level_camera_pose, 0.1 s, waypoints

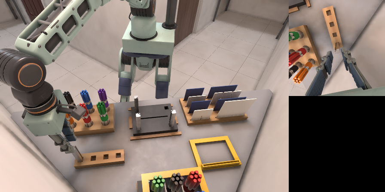R -229 473 248, 0 100 1, 12 1 -99, 28. Base. Camera 625, 0 73 68, 100 0 0
R443618312500600501512501401028 B500500500

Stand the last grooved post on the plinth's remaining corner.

R443619312500600500513500401028
